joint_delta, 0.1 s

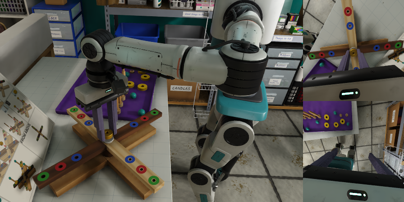R joints 140 38 -93 116 -42 98 -100, 277 -128 347, 0 0 -100, 0 -100 0, 128. L joints 48 93 -48 99 -88 89 159, 358 536 100, 0 0 -100, 47 88 0, 29. Torso joints 388. Base. Camera 102 991 568, 22 -79 -57, -95 -29 3

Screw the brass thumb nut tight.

L495500504500500499295472 B500500500
